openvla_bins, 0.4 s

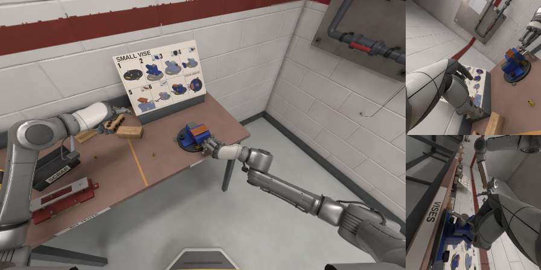R 21 29 736, -61 -50 62, -77 16 -62, 0, tips 22 48 87, 17 61 137, 7 47 80, -11 44 72. L -301 -45 610, 12 13 98, -67 74 -1, 55, tips 11 -2 134, 17 -100 135, 6 -47 80, -11 -43 71. Base. Camera 661, 0 -65 -76

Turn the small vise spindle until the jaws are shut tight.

124 131 124 127 130 127 0 128 128 128 129 126 126 128 128 128 128 128 128 128 128 128 128 128 128 136 128 128 128 128 128 128 128 128 128 128 128 128 128 128 128
